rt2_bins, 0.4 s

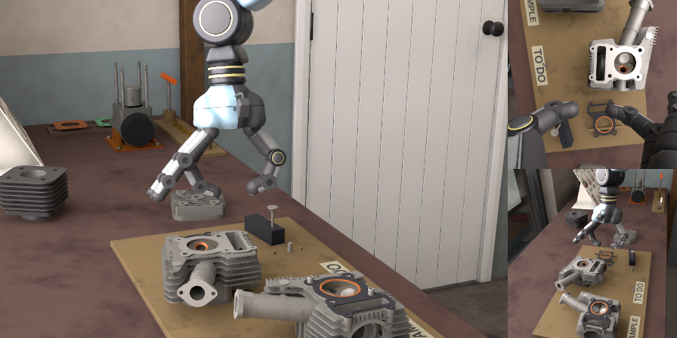R 703 15 137, -8 22 -97, 96 28 -1, 42, tips 0 -34 158, 30 124 157, 0 31 160, -30 125 157. Camera 621 1205 540, 4 -96 -29, -100 -4 1

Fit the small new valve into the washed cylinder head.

0 98 71 121 96 117 127 185 128 128 128 128 128 128 128 128 128 128 127 128
